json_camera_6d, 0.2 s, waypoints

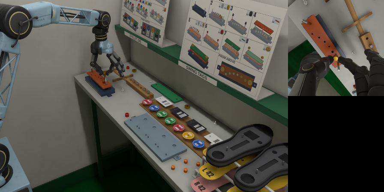R -208 -130 1554, 2 86 51, 100 1 -5, 11, tips 0 -19 176, 30 95 176, 0 15 178, -30 95 176. Base. Camera 783, -1 -86 -51
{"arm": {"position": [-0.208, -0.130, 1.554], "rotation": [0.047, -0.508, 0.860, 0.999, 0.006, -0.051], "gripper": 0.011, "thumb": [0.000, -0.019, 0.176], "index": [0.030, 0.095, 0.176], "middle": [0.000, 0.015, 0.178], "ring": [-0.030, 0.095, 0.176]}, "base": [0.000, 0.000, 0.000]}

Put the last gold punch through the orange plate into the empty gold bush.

{"arm": {"position": [-0.221, -0.119, 1.558], "rotation": [0.046, -0.505, 0.862, 0.999, 0.012, -0.046], "gripper": 0.000, "thumb": [0.000, -0.013, 0.174], "index": [0.030, 0.094, 0.176], "middle": [0.000, 0.007, 0.175], "ring": [-0.030, 0.095, 0.176]}, "base": [0.000, 0.000, 0.000]}
